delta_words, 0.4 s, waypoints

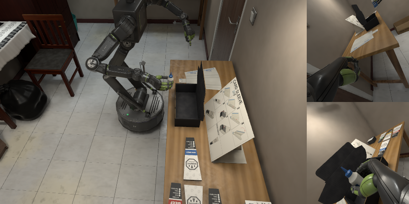R 78 908 1008, 95 18 27, 27 0 -96, 31, tips 16 22 124, 21 68 126, 4 68 125, -12 69 121, -28 64 109. L 277 1037 1654, 7 98 -19, -36 21 91, 0, tips 33 -78 95, 28 -110 121, 5 -40 64, -10 -38 59, -22 -38 54. Base. Camera 1901, -3 74 67, 100 3 0

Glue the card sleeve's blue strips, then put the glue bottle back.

R away 1 tipaway 0 close 15t501518496i500490497m500495499r500499500l500500500 L right 0 tipaway 0t500500500i500500500m500500500r500500500l500500500 B511407518
